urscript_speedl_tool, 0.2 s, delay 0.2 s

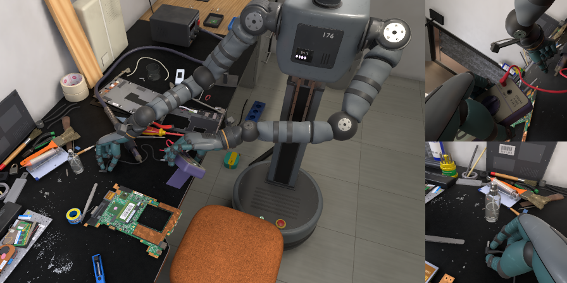R -340 892 702, -18 86 -49, -95 -1 32, 3, tips 16 33 124, 18 59 126, 7 44 66, -10 40 59, -22 41 53. L -91 789 636, -60 70 -39, 78 63 -6, 57, tips 20 -8 126, 23 -87 128, 3 -72 130, -12 -74 122, -38 -123 85. Camera 907, 1 74 67, 100 -1 0

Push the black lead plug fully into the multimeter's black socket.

speedl(in_tool([-0.006, 0.002, 0.002, 0.00, 0.00, 0.00]), a=5) # right
rq_move(242) # right
set_thumb([0.000, 0.000, 0.000]) # right
set_index([0.000, 0.000, 0.000]) # right
set_middle([0.000, 0.000, 0.000]) # right
set_ring([0.000, 0.000, 0.000]) # right
set_little([0.000, 0.000, 0.000]) # right
speedl(in_tool([0.000, 0.000, 0.000, 0.00, 0.00, 0.00]), a=5) # left
rq_move(144) # left
set_thumb([0.000, 0.000, 0.000]) # left
set_index([0.000, 0.000, 0.000]) # left
set_middle([0.000, 0.000, 0.000]) # left
set_ring([0.000, 0.000, 0.000]) # left
set_little([0.000, 0.000, 0.000]) # left
